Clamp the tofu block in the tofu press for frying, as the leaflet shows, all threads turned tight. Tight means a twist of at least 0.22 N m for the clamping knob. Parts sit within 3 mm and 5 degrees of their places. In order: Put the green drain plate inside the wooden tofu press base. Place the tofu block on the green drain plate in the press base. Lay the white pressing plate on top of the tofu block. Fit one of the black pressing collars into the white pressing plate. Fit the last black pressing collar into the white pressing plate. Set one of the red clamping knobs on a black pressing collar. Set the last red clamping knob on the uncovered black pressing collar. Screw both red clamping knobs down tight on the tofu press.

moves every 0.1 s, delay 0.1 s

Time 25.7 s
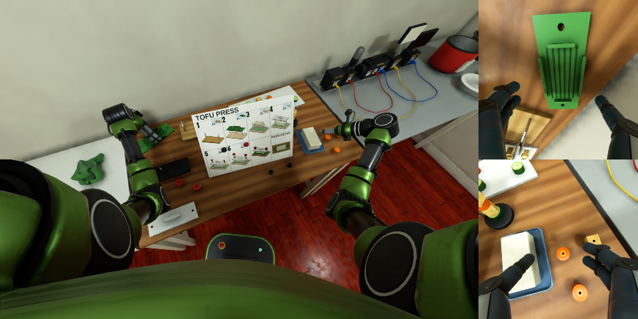C562 R611675382497584554600500505073t500455646i512545647m488545647e582641281 L389679386521596518436500577115t500567646i512434647m488434647e426646288

L497503500500494500500t500495500i500505500m500504500
L495507500500489500500
L495513500500488500500i500505500m500504500
L497519500500491500500t500496500i500505500m500504500
L498524500t500496500i500505500m500504500
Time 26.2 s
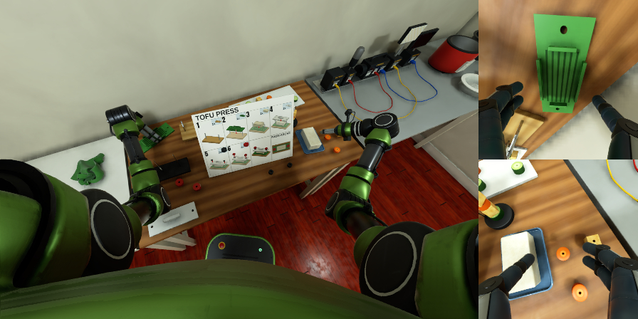C562 R611675382497584554600500505073t500455646i512545647m488545647e582641281 L387683387519596520427500568105t500561646i512440647m488439647e427646287

L500525499t500496500i500505500m500504500
L500517498t500496500i500505500m500504500
Lt500496500i500505500m500504500
Lt500495500i500505500m500504500
Lt500495500i500505500m500504500
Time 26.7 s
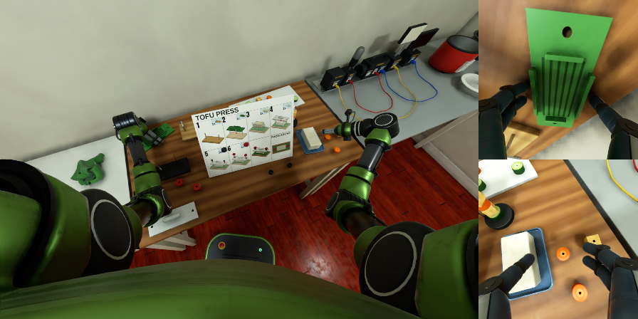C562 R611674382497584554600500505073t500455646i512545647m488545647e582641281 L387690387519596520426500567092t500555646i512447647m488445647e427647286

Lt500495500i500505500m500504500
Lt500495500i500505500m500504500
Lt500495500i500505500m500504500
Lt500495500i500505500m500504500
Lt500495500i500505500m500505500
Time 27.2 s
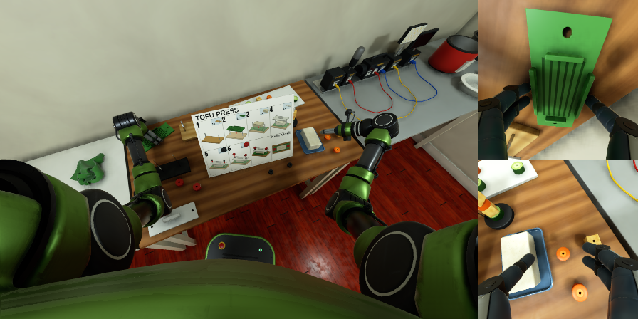C562 R611675382497584554600500505073t500455646i512545647m488545647e582641281 L387690387519596520426500567080t500548646i512453646m488450647e427647286

Lt500495500i500505500
Lt500501500i500501500m500505500
Lt500501500m500505500
Lt500496500i500503500m500502500
Lt500485499i500510500m500507500
Lt500476497i500516499m500513499
